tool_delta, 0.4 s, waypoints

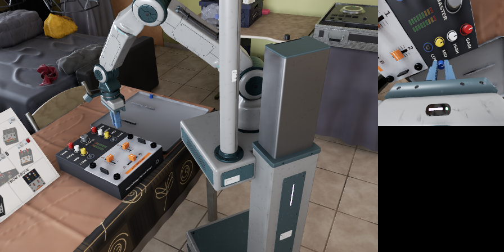R -327 722 1117, -1 100 0, -60 -1 80, 16. Base. Camera 842, -3 56 83, 100 6 0

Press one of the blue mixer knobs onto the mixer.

R538468501500500506484 B500500500
